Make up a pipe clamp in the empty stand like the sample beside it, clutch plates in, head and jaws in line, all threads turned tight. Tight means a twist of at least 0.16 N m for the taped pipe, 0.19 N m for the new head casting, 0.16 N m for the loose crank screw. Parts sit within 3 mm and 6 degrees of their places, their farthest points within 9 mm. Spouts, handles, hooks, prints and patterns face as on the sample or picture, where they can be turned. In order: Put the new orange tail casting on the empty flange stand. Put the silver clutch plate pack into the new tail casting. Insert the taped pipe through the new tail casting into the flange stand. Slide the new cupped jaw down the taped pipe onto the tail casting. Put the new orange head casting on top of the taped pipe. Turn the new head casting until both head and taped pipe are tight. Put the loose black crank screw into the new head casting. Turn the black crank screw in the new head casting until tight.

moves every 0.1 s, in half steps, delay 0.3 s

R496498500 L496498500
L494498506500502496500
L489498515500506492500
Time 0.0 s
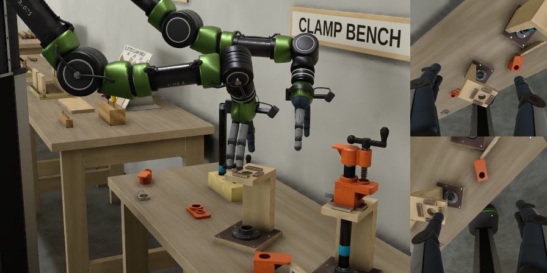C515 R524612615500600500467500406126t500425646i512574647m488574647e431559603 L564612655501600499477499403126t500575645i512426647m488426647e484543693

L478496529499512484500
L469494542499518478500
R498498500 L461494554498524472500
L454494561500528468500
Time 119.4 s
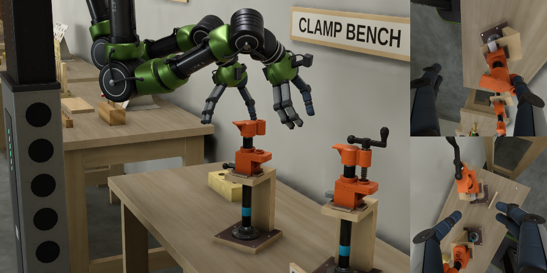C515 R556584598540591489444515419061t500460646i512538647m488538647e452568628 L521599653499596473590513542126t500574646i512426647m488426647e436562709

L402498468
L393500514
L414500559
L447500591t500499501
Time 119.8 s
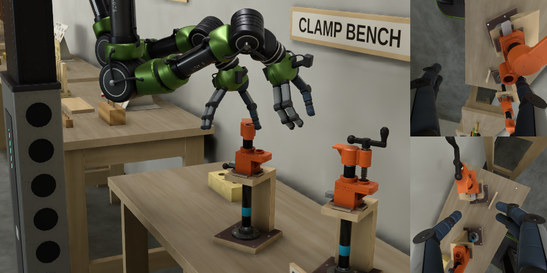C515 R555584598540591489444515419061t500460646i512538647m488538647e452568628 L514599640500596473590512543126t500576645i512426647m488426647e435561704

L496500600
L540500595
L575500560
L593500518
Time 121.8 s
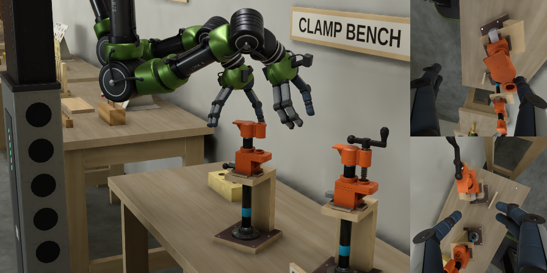C515 R555584599541591489444515419061t500460646i512538647m488538647e452568628 L522600648500596473589512544126t500577644i512426647m488426647e439560706

Lt500493503
Lt500491504
Lt500489505
Lt500488505
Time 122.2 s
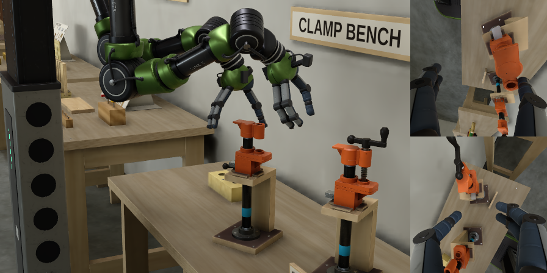C515 R555584599541591489444515419061t500460646i512538647m488538647e452568628 L522600646500596474589512545126t500581643i512426647m488426647e439560705

Lt500487505
Lt500486506
L498496498t500485506
L503496512t500485506
L508488527t500484506
L510476535
L507468549500498500500
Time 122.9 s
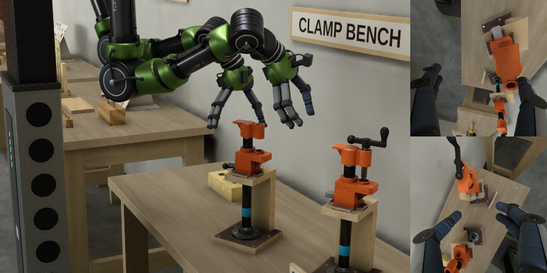C515 R555584599540591489444515419061t500460646i512538647m488538647e452568628 L522600646500596474588512545126t500579644i512426647m488426647e439560705

L498466562502488500500
L491482584504474500500t500503499
L484504601506464500500t500509497
L481530615508458502500t500510496
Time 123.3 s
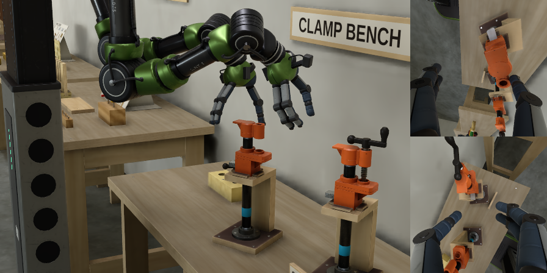C515 R555584598540591489444515419061t500460646i512538647m488538647e452568628 L524596651500596473589512544121t500565649i512426647m488426647e439560708

L483548621508458502500t500507497
L487560623508458502500
L493568626508458502500
L499572624508458502500t500501500
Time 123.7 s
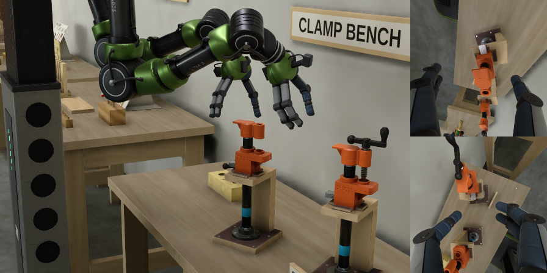C515 R555584598541591489444515419061t500460646i512538647m488538647e452568628 L522598667504597476579511560126t500572646i512426647m488426647e433563714

L505574622510458505500
L507574621510458505500
L509576621510458505500
L509578621510458507500
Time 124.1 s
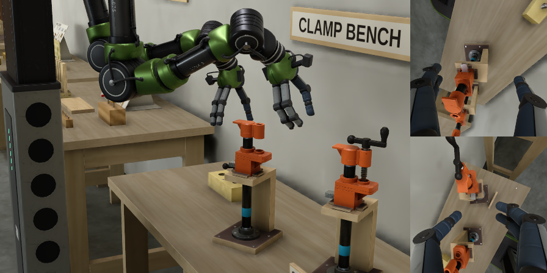C515 R555584598541591489444515419061t500460646i512538647m488538647e452568628 L521607684507598481565510575126t500575645i512426647m488426647e429565719

L509578621510458507500
L509576619510460507500
L509576619510458507500
L511578619510458509500
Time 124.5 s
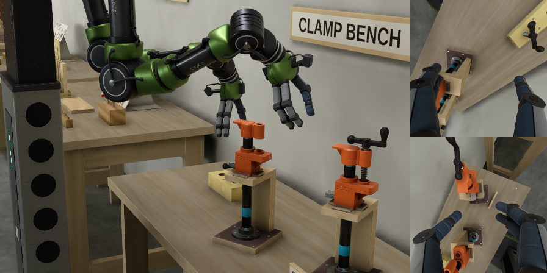C515 R555584598541591489444515419061t500460646i512538647m488538647e452568628 L523621706507599488543508590126t500575645i512426647m488426647e429566723

L513580617510456509500
L511580611510456509500
L510578601510458509500
L507568585508464506500
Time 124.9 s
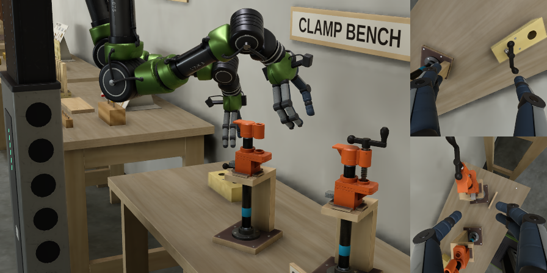C515 R555584598541591489444515419061t500460646i512538647m488538647e452568628 L524631722506600493525505597126t500575645i512426647m488426647e432565725

L504554564506470504500
L500534542504480502500
L497518524
hold
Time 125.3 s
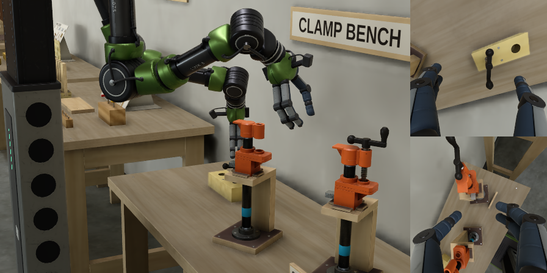C515 R555584598541591489444515419061t500460646i512538647m488538647e452568628 L526645740501600499500501600126t500575645i512427647m488426647e445561728

hold
hold
hold
L500512500t500495500i500505499m500505500
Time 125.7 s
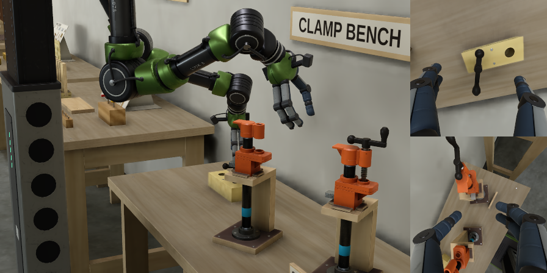C515 R555584598541591489444515419061t500460646i512538647m488538647e452568628 L526649744500600500493500600126t500575645i512427647m488426647e447560728

L500526500500500502500t500488500i500511499m500512500
L500540500t500488500i500510499m500512500
L500544500t500489500i500511500m500511500
L498542500t500489500i500512500m500511500
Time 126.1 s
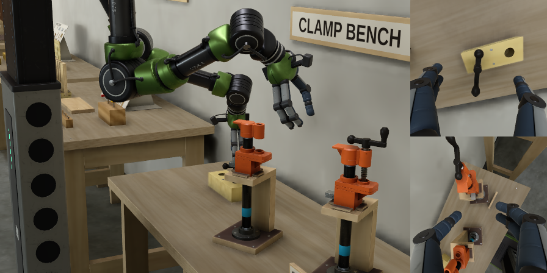C515 R555584598541591489444515419061t500460646i512538647m488538647e452568628 L526650744500600500493500600126t500572646i512430647m488429647e448559728

L500534500t500489500i500512500m500511500
L498522500t500489500i500511500m500511500
Lt500489500i500512500m500511500
Lt500489500i500512500m500511500
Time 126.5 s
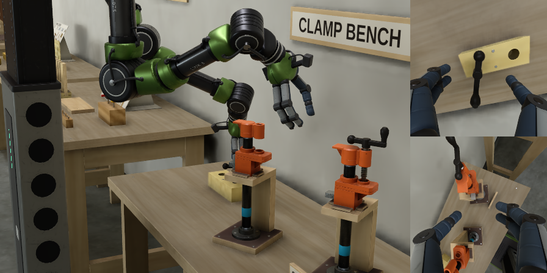C515 R555584598540591489444515419061t500460646i512538647m488538647e452568628 L527656744499600500493500600096t500557646i512445647m488444647e453557728

Lt500489500i500512500m500511500
Lt500489500i500512500m500512500
Lt500488500i500512500m500512500
Lt500488500i500512500m500512500
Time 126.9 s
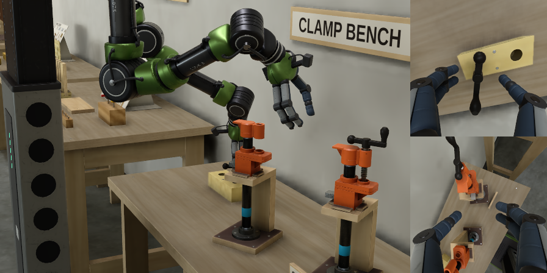C515 R555584598541591489444515419061t500460646i512538647m488538647e452568628 L527659744499600500493500600066t500542646i512460647m488459647e456555728

Lt500487500i500511500m500512500
Lt500492498i500506499m500506499
Lt500495500i500504500m500505500
Lt500494500i500505500m500506500
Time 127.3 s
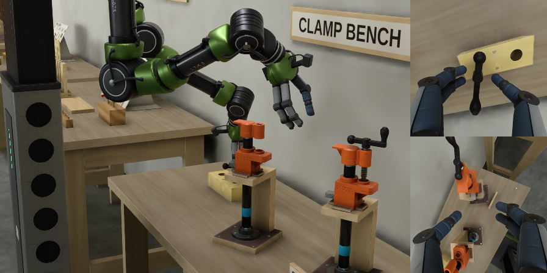C515 R555584598540591489444515419061t500460646i512538647m488538647e452568628 L527659744499600500493500600042t500530646i512472647m488471647e456555728

Lt500496500m500505500
Lt500495500i500505500m500506500
Lt500495500i500505500m500506500
Lt500495500i500505500m500505500
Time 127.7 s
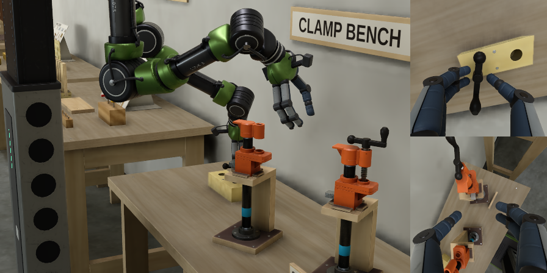C515 R555584598541591489444515419061t500460646i512538647m488538647e452568628 L527659744499600500493500600024t500521646i512479647m488479647e456555728

Lt500495500i500505500m500506500
Lt500495500i500505500m500506500
Lt500499500i500505500m500501500
Lt500490496i500507497m500508497
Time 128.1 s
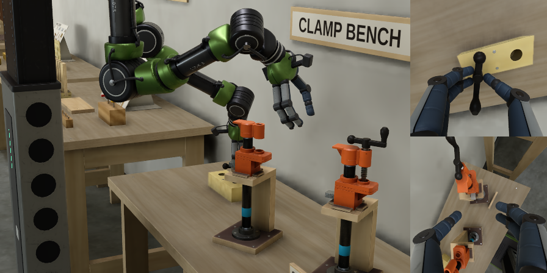C515 R555584598541591489444515419061t500460646i512538647m488538647e452568628 L527659744499600500493500600015t500516646i512484647m488485647e456555728

Lt500478489i500516493m500517492
Lt500469481i500524488m500525487
Li500524488
L498494502i500525487m500525487
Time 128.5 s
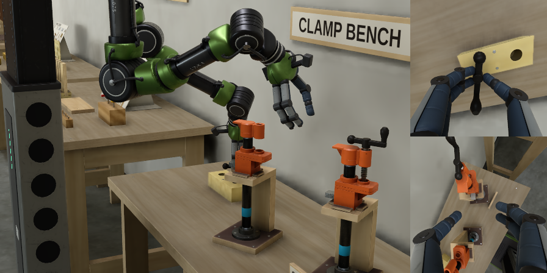C515 R555584598541591489444515419061t500460646i512538647m488538647e452568628 L527659744499600500493500600011t500515646i512486647m488487647e456555728

L498482502
L498466502t500472483
L498446500
L498434500
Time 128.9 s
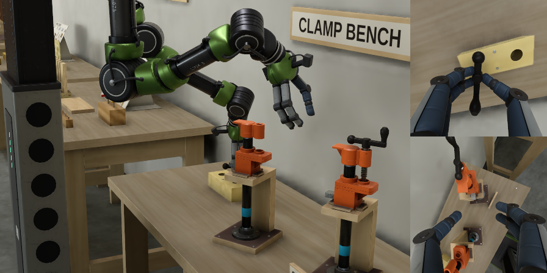C515 R555584598540591489444515419061t500460646i512538647m488538647e452568628 L527659744499600500493500600009t500513644i512486646m488487646e456555728

L498432500
L496440502
L496460502
hold
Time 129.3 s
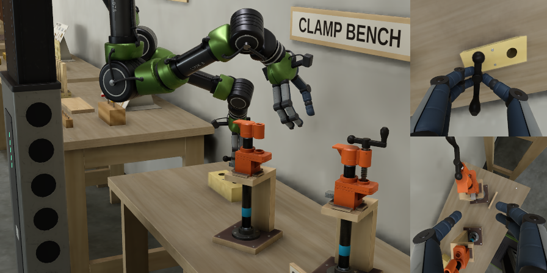C515 R555584598541591489444515419061t500460646i512538647m488538647e452568628 L527650744500600500493500600009t500513644i512486646m488487646e449559728

L498492500
hold
hold
hold
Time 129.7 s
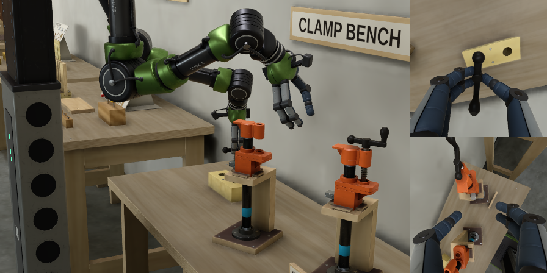C515 R555584598540591489444515419061t500460646i512538647m488538647e452568628 L527645744499600500493500600009t500512644i512486646m488487646e447560728

L501482486500502498500
L506466468500508498500
L511442445500514496500
L514426427500518494500
L515410411500522494500
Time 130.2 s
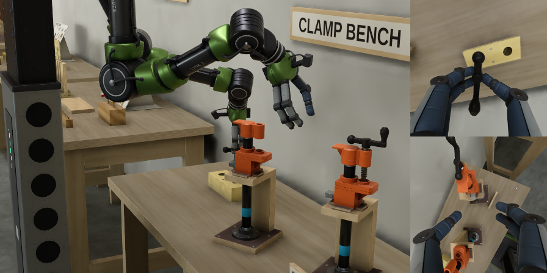C515 R555584598541591489444515419061t500460646i512538647m488538647e452568628 L527644743500600500493500600009t500512644i512486646m488487646e447560728

L514402401498524494500
L514398397498526494500
L514398397498526494500
L516396397500526494500t500472484
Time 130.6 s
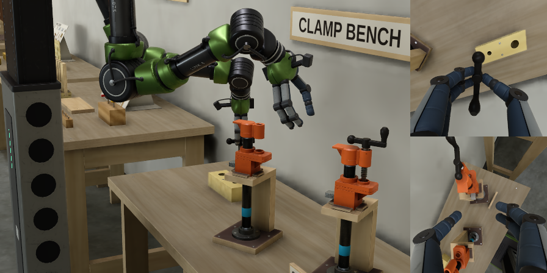C515 R555584598540591489444515419061t500460646i512538647m488538647e452568628 L530633732503600500503499600009t500512644i512486646m488487646e444561725

L518394399500526494500
L518394397498526494500
L516396397498528494500
L514396395498528496500
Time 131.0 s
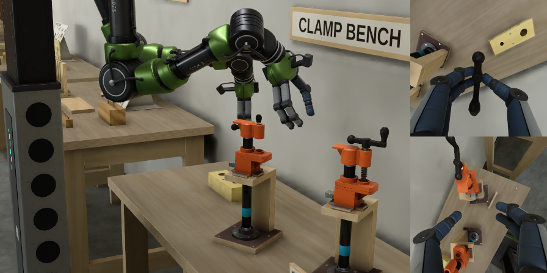C515 R555584598540591489444515419061t500460646i512538647m488538647e452568628 L533615713506600500519499598009t500512644i512486646m488487646e443561719

L512398395500528496500
L512396395500526498500
L512398395500526498500
L512398393498526498500
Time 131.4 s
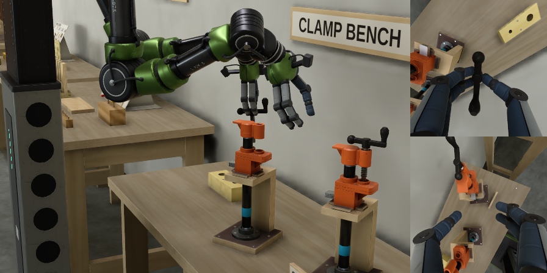C515 R555584598540591489444515419061t500460646i512538647m488538647e452568628 L537599697509600498534499594009t500512644i512486646m488487646e447558713

L510400392498526500500
L507406386498528502500
L503416384498528506500
L495438381497526510500t500473485i500526486
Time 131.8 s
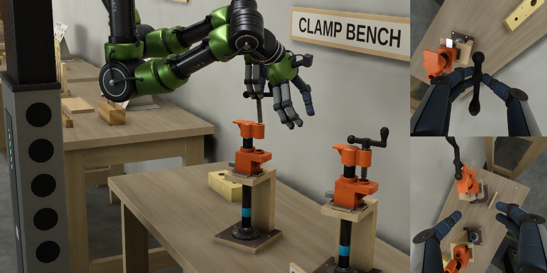C515 R555584598540591489444515419061t500460646i512538647m488538647e452568628 L539583680509600497547498588009t500512644i512486646m488487646e453553705

L489462385495522514500
L484484403495516514500
L482498425495512514500
L485502455
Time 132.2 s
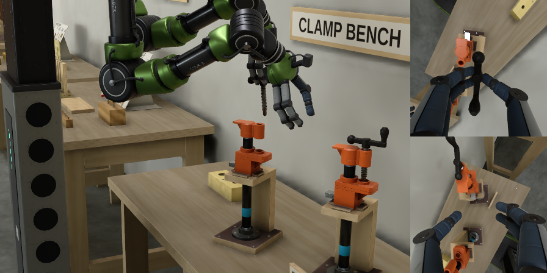C515 R555584598540591489444515419061t500460646i512538647m488538647e452568628 L539573661504600495559501581009t500513644i512487646m488487646e459546695

hold
hold
hold
hold
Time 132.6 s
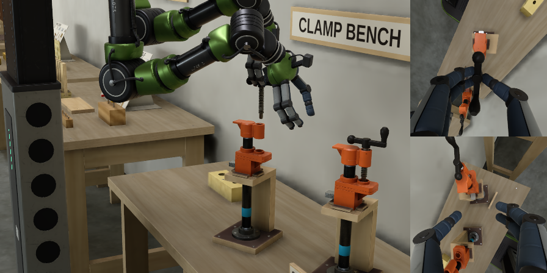C515 R555584598540591489444515419061t500460646i512538647m488538647e452568628 L538573652498600493562506578009t500513644i512487646m488487646e461542691

hold
L496508502
L496516502498498500500
L496522504
L496520502
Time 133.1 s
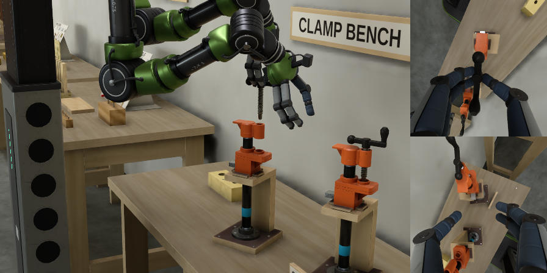C515 R555584598540591489444515419061t500460646i512538647m488538647e452568628 L537573651498600493563507578009t500513644i512487646m488487646e461542690

L496516502
L496512502
L496508502
hold
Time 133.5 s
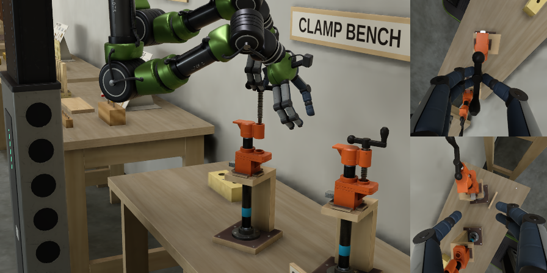C515 R555584598540591489444515419061t500460646i512538647m488538647e452568628 L537576651498600492562507578009t500513644i512487646m488487646e460543691

hold
hold
hold
L498512502
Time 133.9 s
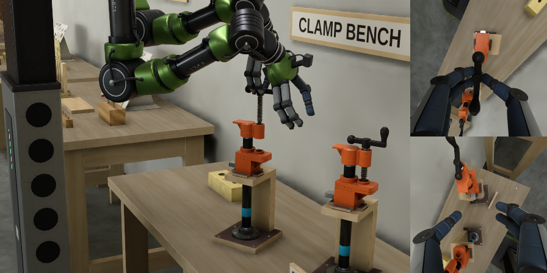C515 R555584598540591489444515419061t500460646i512538647m488538647e452568628 L537578651498600492562507578009t500513644i512487646m488487646e460543691

L498528502
L498546502
L496552502
L496550502
L496542502500500500500
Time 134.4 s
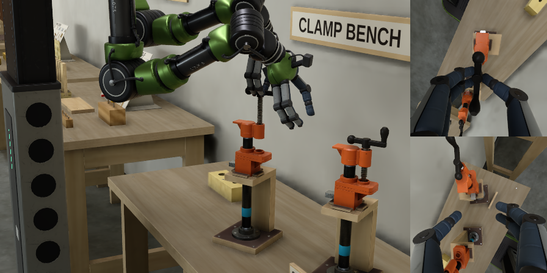C515 R555584598541591489444515419061t500460646i512538647m488538647e452568628 L537580651498600492562507578009t500513644i512487646m488487646e460543692

L496530500
L498520500
L498512500
hold
